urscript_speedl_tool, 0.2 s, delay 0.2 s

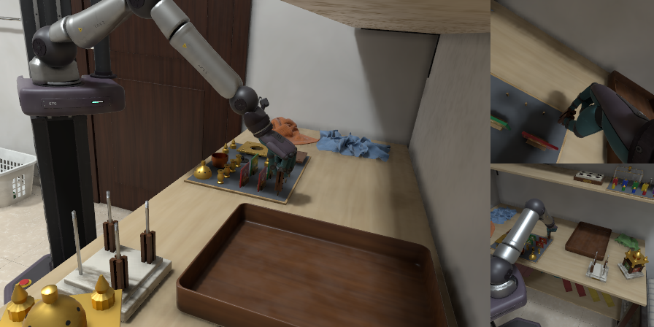R 135 387 933, 6 98 16, 94 0 -33, 6, tips 15 31 124, 16 60 125, 6 44 68, -9 40 59, -21 40 54. Camera 472, 3 37 93, 100 -8 0

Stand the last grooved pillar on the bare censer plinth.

speedl(in_tool([0.000, 0.000, 0.000, 0.00, 0.00, 0.00]), a=5)
rq_move(255)
set_thumb([0.000, 0.000, 0.000])
set_index([0.004, -0.006, -0.005])
set_middle([0.000, 0.000, -0.007])
set_ring([0.000, 0.000, 0.000])
set_little([-0.001, 0.002, -0.006])
